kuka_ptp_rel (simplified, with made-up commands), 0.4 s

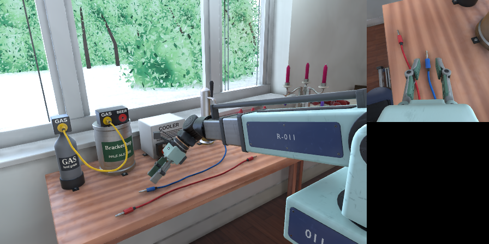R joints 91 77 66 78 48 -73 -91, 197 -626 838, 71 -17 -69, -23 -97 -1, 36. Torso joints 639. Base. Camera 502 115 1269, -49 -82 -29, -85 52 -5

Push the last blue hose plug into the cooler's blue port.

PTP_REL {A1 -0.26, A2 -2.25, A3 3.3, A4 3.2, A5 0.63, A6 1.61, A7 -1.81}
